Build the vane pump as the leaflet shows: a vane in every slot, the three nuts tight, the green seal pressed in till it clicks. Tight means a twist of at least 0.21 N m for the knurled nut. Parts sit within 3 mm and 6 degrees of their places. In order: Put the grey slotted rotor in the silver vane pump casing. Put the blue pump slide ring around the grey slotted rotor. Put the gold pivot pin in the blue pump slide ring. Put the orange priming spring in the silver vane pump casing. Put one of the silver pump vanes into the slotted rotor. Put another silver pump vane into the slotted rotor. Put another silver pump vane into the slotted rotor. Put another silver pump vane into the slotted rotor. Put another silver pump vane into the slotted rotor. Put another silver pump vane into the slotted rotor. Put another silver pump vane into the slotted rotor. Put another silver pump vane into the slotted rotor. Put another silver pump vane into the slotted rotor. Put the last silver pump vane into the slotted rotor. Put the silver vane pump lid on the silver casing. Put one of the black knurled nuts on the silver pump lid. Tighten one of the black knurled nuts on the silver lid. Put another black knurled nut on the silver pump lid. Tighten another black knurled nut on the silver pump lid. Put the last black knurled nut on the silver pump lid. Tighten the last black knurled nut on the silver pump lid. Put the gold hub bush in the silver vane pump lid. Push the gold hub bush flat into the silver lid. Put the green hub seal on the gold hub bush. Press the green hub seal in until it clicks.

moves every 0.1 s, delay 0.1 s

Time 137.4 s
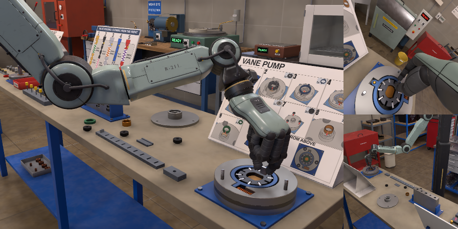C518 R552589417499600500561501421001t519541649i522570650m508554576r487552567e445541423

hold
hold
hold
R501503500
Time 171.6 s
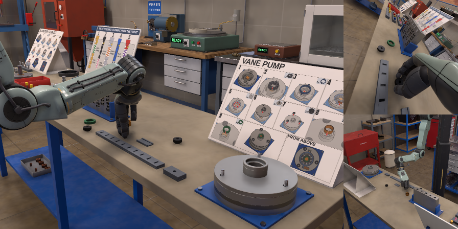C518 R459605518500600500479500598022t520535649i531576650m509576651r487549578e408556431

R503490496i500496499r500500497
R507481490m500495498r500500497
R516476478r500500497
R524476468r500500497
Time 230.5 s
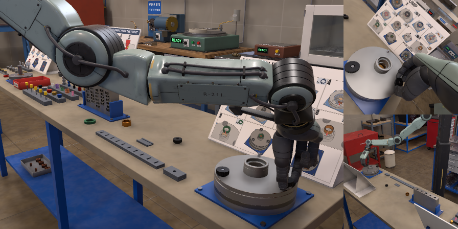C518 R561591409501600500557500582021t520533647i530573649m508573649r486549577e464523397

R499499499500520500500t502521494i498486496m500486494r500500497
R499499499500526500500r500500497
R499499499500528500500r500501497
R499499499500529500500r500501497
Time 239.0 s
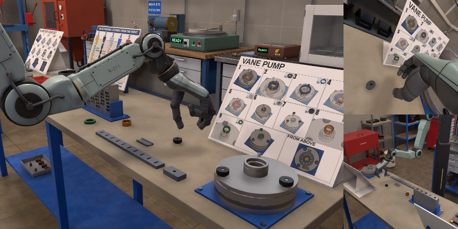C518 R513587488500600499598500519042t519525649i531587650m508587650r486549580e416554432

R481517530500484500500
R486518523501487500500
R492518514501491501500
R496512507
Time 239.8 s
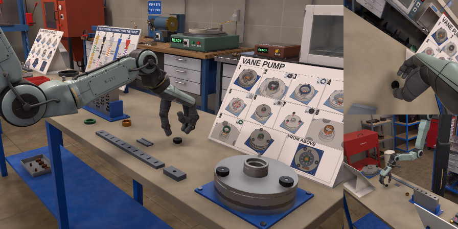C518 R504598502500600499589500546042t519525649i531587650m508587650r486549580e413554432

R502515498501501500500
R501517498
R500514499
R499508500
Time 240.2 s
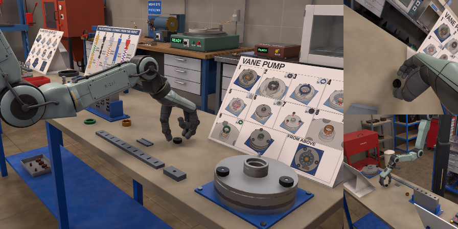C518 R505603502500600500589500545042t519525649i531587650m508587650r486549580e412555432

hold
hold
hold
Rt500503500i500496500m500497500
Rt500504500i500495500m500495500
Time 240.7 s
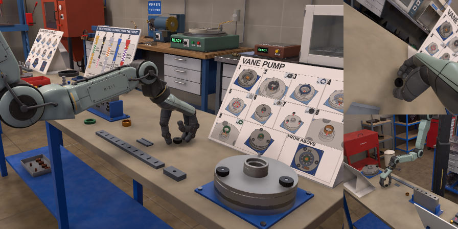C518 R505605502500600500589500545042t519526649i531587650m508587650r486549580e412555431

Rt500504500i500495500m500495500
Rt500504500i500495500m500495500
Rt500504500i500495500m500495500
Ri500495500m500495500
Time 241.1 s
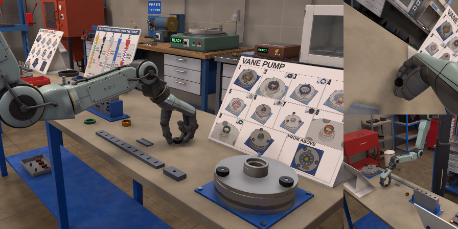C518 R505605502500600500589500545031t520530649i531580650m508581650r486549580e412555431

Rt500504500i500495500m500495500
Rt500504500i500495500m500495500
Rt500499500i500497500m500495500
Rt500502499i500498499m500499499
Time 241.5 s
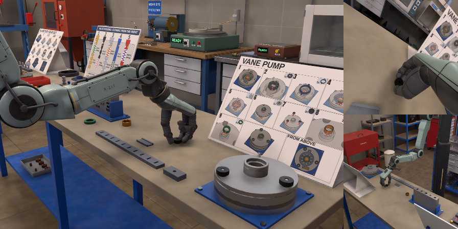C518 R505605502500600500589500545023t520533649i531575651m508575650r486549580e412555431

R500500500t500507498i500497498m500498498r500500498
Rt501512497i499496498m500498498r500500496
R502494498500499500500i499496499m500497499
R505485495500498500500t501510498m500496499r500500496
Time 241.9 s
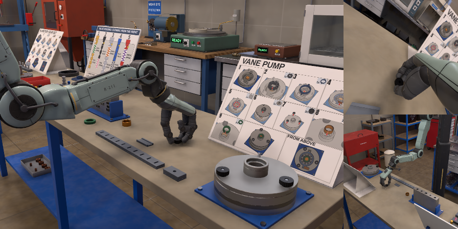C518 R505605502500600500589500545022t520534648i531575649m508575649r486549577e412555431

R511479487500495500500r500500497
R519476477500492500500r500500497
R526476470500489500500i499494498r500501497
R529478467500488500500
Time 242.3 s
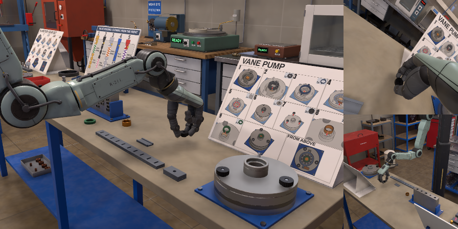C518 R511595494500600501584499554022t520534648i531575650m509575650r486549573e415554430

R530482465499487500500r500501497
R531484464499487501500
R531485463500487501500i499495499r500501497
R531486463500487500500
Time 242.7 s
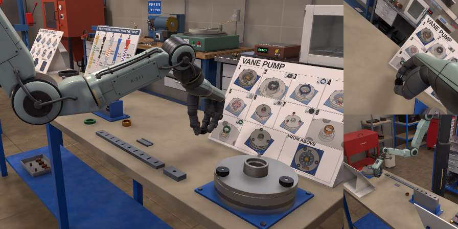C518 R525587479500600500572500570021t520534648i531575650m509575650r486550570e426551427

R531489463500487500500
R532490463500486500500
R532492463499486500500
R532493462499487500500
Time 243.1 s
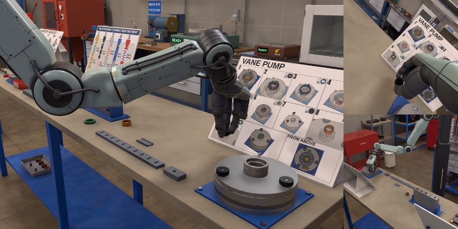C518 R539583462500600500555500583021t520534648i530575650m509575650r486551568e441544422

R530497464500487500500
R528501467500488500500r500501499
R523505473500491500500
R515509483500494499500
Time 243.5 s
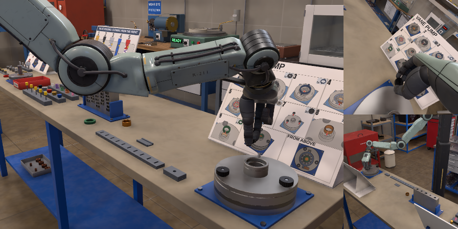C518 R552582447500600500538500592021t520534648i530575650m509575650r486551568e457531415

R507510491499497499500
R502505496
hold
R500500500500500500500
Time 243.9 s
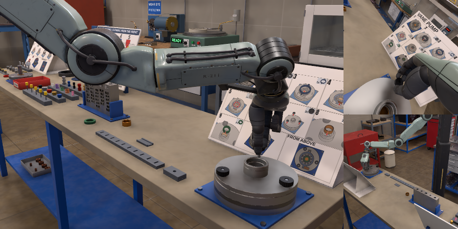C518 R555586443500600500534500594021t520534648i530575650m509575650r486552567e463526412

hold
hold
R500504500
R501507499
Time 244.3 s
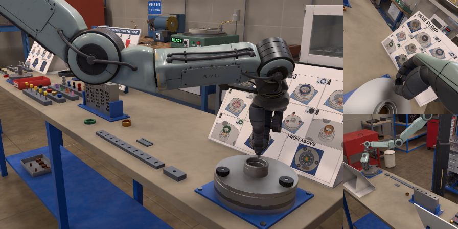C518 R555586443500600500534500594021t520534648i530575650m509575650r486552567e463526412

R501508499
R501507500501502500500
R500504500501512500500
R499501500500523499500
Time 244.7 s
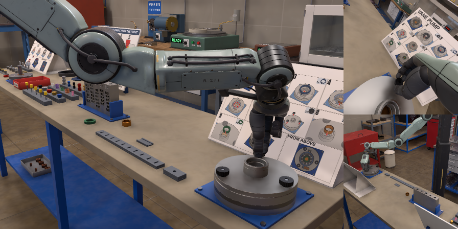C518 R555589442499600500538500593022t520534648i530575650m509575650r486552567e464525412

R499500500500529499500
R500500500500532500500
R500500500500525500500
R500500500500511499500
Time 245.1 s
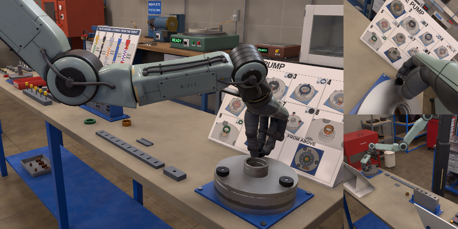C518 R555589443500600501573500568022t519534648i530575650m509575650r486552567e452536414

R500500500
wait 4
R499501500
hold
R500501501499501501500
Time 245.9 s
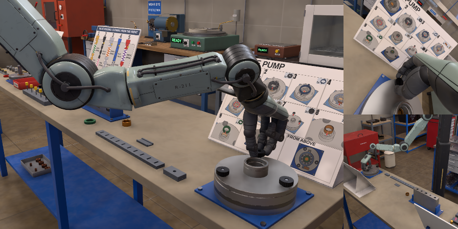C518 R555589442501600501576499565021t519534648i530575650m509575650r486552567e449539415

hold
R499500500500500500500
R499501500t502506499i500497499m499497499
Rt501502500i500499500m500499500
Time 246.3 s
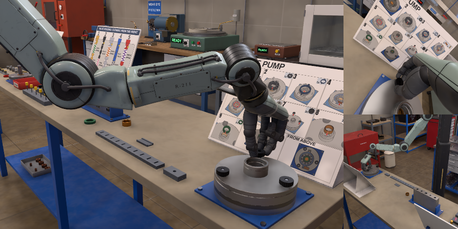C518 R555589443500600500577500564021t519534648i530575650m509575650r486552567e449539415

Rt500499500i500501500m500501500
hold
Rt500499500i500501500m500501500
Rt500499500i500501500m500501500
Rt500496500i500504500m500503500
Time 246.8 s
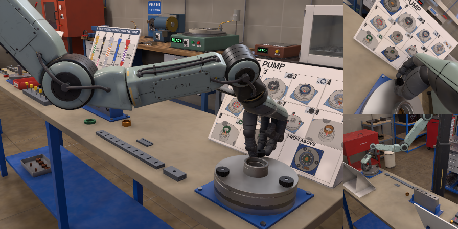C518 R555589443500600500577500564025t519533648i531576650m508577650r486552567e449539415

Rt500493500i500509500m500509500r500498504
Rt501491500i500511500m500512499r500497507
Rt501494500m500508500r500497508
Rt501498500r500499507
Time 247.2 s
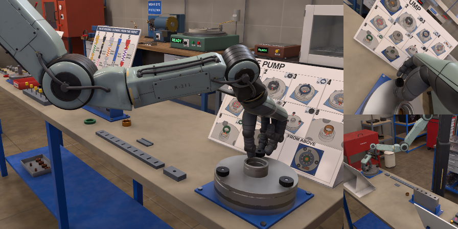C518 R555590443500600500577500564039t519526649i531584650m508585650r486550571e449539415

Rr500500505
R500499500500497500500r500500504
R500499500500484500500
R500500500500472500500
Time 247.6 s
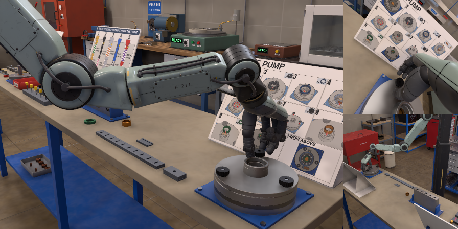C518 R555589443500600500575500566045t520524649i531588650m508589650r486548578e449538415

R501500499500469500500
R501500500501470501500
R503499507501481501500
R505499514500493500500
